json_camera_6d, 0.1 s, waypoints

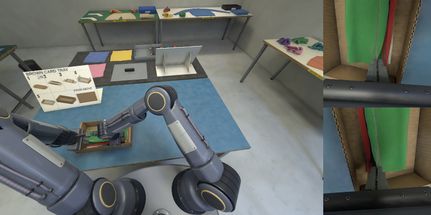R -257 190 726, -3 40 92, -12 -91 39, 2. L -464 211 710, -4 40 92, 12 91 -39, 2. Base. Camera 736, 0 -62 -78
{"right": {"position": [-0.257, 0.190, 0.726], "rotation": [-0.993, 0.099, -0.071, -0.119, -0.913, 0.391], "gripper": 0.002}, "left": {"position": [-0.464, 0.211, 0.710], "rotation": [0.992, -0.098, 0.081, 0.122, 0.913, -0.390], "gripper": 0.002}, "base": [0.000, 0.000, 0.000]}

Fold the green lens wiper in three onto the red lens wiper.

{"right": {"position": [-0.257, 0.194, 0.726], "rotation": [-0.993, 0.099, -0.071, -0.119, -0.913, 0.391], "gripper": 0.000}, "left": {"position": [-0.464, 0.216, 0.711], "rotation": [0.992, -0.098, 0.081, 0.122, 0.913, -0.390], "gripper": 0.005}, "base": [0.000, 0.000, 0.000]}
